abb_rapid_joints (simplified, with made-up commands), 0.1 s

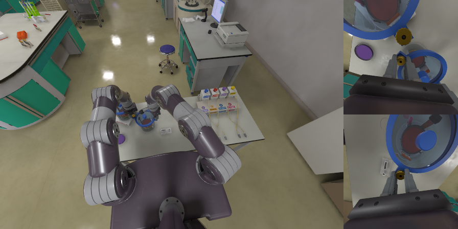R joints -27 69 11 63 -1 37 89, 508 37 163, 0 -1 -100, 88 47 -1, 23. L joints 2 64 17 65 0 33 -167, 551 211 163, 1 0 -100, 26 -96 0, 23. Torso joints 958. Base. Camera 13 -9 970, 52 -9 -85, -16 -99 0
T_ROB_R: MoveAbsJ [-27.0,68.6,11.2,63.3,-0.8,37.2,89.5], v10, fine, tool0;
T_ROB_R: g_MoveTo 22.8;
T_ROB_L: MoveAbsJ [2.3,63.7,17.3,64.7,-0.4,33.5,-166.6], v10, fine, tool0;
T_ROB_L: g_MoveTo 22.7;
Set_torso [958.0];
Set_base [0.0,0.0,0.0];

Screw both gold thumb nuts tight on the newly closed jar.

T_ROB_R: MoveAbsJ [-26.9,68.4,11.4,63.4,-0.2,36.8,82.0], v10, fine, tool0;
T_ROB_R: g_MoveTo 32.8;
T_ROB_L: MoveAbsJ [2.2,63.8,17.3,64.6,-0.4,33.6,-161.0], v10, fine, tool0;
T_ROB_L: g_MoveTo 32.7;
